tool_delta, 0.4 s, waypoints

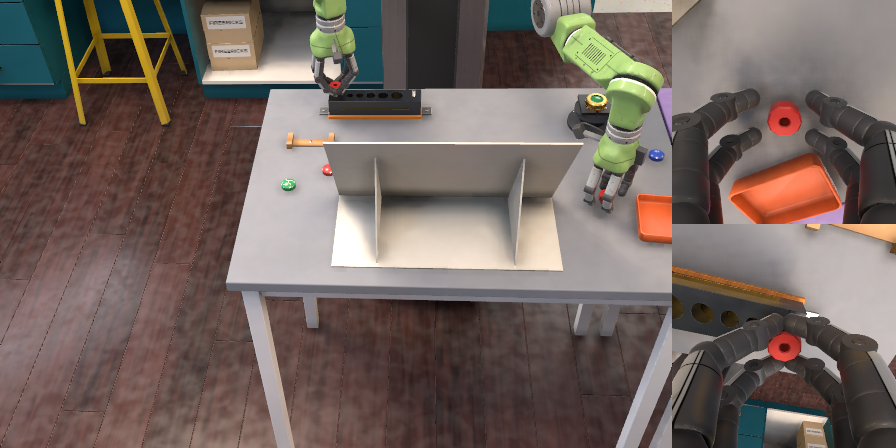R -65 1027 1440, 0 100 0, -98 0 -18, 0, tips 19 -7 145, 18 7 145, -18 7 145, -18 -7 146. L 457 1080 1111, 0 100 0, 63 0 77, 35, tips 18 24 147, 18 -27 147, -18 -27 147, -18 27 147. Base. Camera 1961, -4 71 70, 100 6 0

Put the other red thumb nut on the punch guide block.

R500500502500500501500t500504498i500495498m500494498r500507498 L499499499500500500482t500490500i500510500m500508500r500492500 B500500500
